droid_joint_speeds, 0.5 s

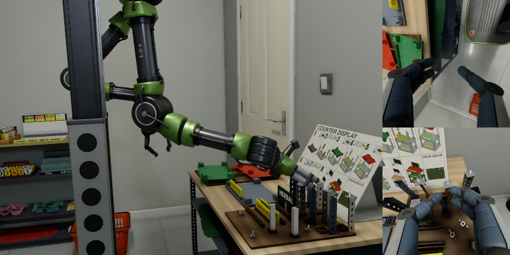R joints 30 -4 81 68 -71 18, 562 -327 152, 84 -2 -55, -2 -100 0, 14, tips 0 -16 145, 12 15 146, -12 15 147. L joints -2 -52 132 0 -99 -2, 156 215 170, 37 -4 -93, -93 6 -37, 42, tips 0 30 146, 12 -29 147, -12 -29 147. Torso joints 818. Base. Camera 15 -1232 474, 19 97 -14, 98 -19 -3

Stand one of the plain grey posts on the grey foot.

[0.03, 0.12, -0.37, 0.08, 0.00, -0.28, 1.00, 0.000, 0.017, 0.000, 0.000, -0.013, 0.000, 0.000, -0.017, -0.001, 0.00, 0.00, 0.00, 0.00, 0.00, 0.00, 0.67, 0.000, 0.000, 0.000, 0.000, 0.000, 0.000, 0.000, 0.000, 0.000, 0.000, 0.000, 0.000, 0.000]
